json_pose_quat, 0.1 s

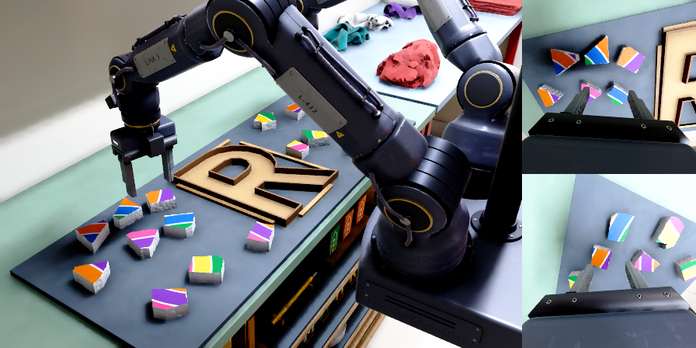R 570 -359 102, 0 0 -100, -90 -43 0, 59. L 561 252 117, 0 0 -100, -27 -96 0, 71. Base. Camera -104 866 675, 47 -71 -52, -83 -55 -1
{"right": {"position": [0.570, -0.359, 0.102], "rotation": [0.001, -0.846, 0.534, 0.003], "gripper": 0.059}, "left": {"position": [0.561, 0.252, 0.117], "rotation": [0.001, -0.991, 0.137, 0.000], "gripper": 0.071}, "base": [0.000, 0.000, 0.000]}

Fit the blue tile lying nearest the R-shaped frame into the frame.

{"right": {"position": [0.581, -0.345, 0.069], "rotation": [0.001, -0.772, 0.636, 0.001], "gripper": 0.053}, "left": {"position": [0.533, 0.231, 0.073], "rotation": [0.001, -0.963, 0.271, 0.000]}}
